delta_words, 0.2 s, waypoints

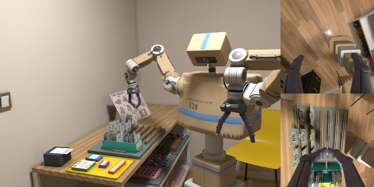R -51 421 1822, 11 99 9, 93 -7 -37, 0, tips 0 -6 145, 0 5 145. L 359 363 997, 0 100 0, -64 0 77, 126, tips 0 75 146, 0 -74 147. Base. Camera 659, -1 18 98, 100 5 0

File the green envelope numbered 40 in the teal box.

R left 12 up 10 near 58 tipnear 2 cw 1t500522487i500466476 L right 0 tipaway 0 B500500500
